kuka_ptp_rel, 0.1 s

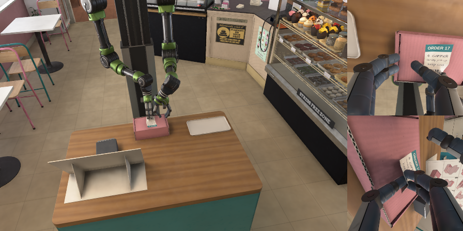R joints -41 0 88 -7 -80 44, 491 21 99, 77 -3 -64, 64 -3 77, 0, tips 0 -5 144, 12 6 146, -12 8 146. L joints -6 11 84 39 -89 98, 538 105 134, 1 1 -100, 1 -100 -1, 20, tips 0 19 146, 12 -18 147, -12 -18 147. Torso joints 781. Base. Camera 1808 10 1123, -78 10 -62, 16 99 -4

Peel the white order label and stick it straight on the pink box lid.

R: PTP_REL {A1 -0.48, A2 0.55, A3 -0.66, A4 -0.25, A5 -0.17, A6 2.10}
L: GRIP(20.0)
